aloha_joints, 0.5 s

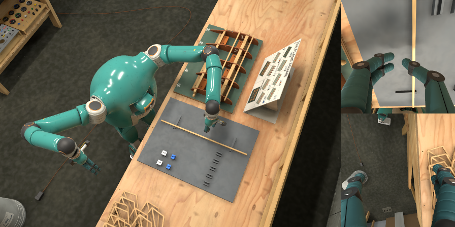R joints 101 131 -57 118 125 -110 10, 225 -455 236, 4 3 -100, 98 18 5, 126, tips 0 -75 146, 12 74 147, -12 74 147. L joints 118 54 -94 87 -67 85 -27, 513 144 98, -1 3 -100, 16 -99 -3, 14, tips 0 16 145, 12 -15 147, -12 -15 147. Torso joints 467. Base. Camera 911 -470 1681, -35 30 -89, 73 68 -6
[2.064, 0.949, -1.637, 1.511, -1.177, 1.485, -0.478, 0.11, 0.000, 0.016, 0.145, 0.012, -0.015, 0.147, -0.012, -0.015, 0.147, 1.767, 2.285, -1.003, 2.060, 2.184, -1.927, 0.171, 1.00, 0.000, -0.075, 0.146, 0.012, 0.074, 0.147, -0.012, 0.074, 0.147, 0.467, 0.000, 0.000, 0.000]

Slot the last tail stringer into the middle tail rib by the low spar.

[2.020, 0.798, -1.684, 1.394, -1.194, 1.402, -0.323, 0.11, 0.000, 0.015, 0.145, 0.012, -0.016, 0.147, -0.012, -0.015, 0.147, 1.765, 2.284, -1.006, 2.061, 2.183, -1.924, 0.170, 1.00, 0.000, -0.075, 0.146, 0.012, 0.074, 0.147, -0.012, 0.074, 0.147, 0.468, 0.000, 0.000, 0.000]
